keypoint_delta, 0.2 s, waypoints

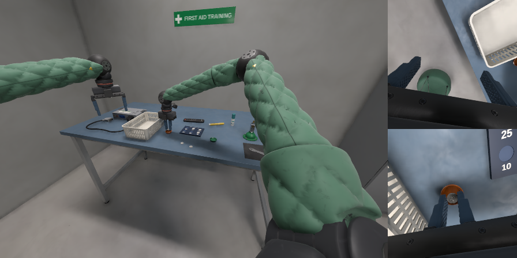R -174 405 796, 0 100 0, 94 0 -33, 19. L -414 223 632, 0 100 0, 81 0 58, 110. Camera 441, 0 46 89, 100 0 0

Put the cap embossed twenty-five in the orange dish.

R500509500505500500496500503 L500500500501500501501501501
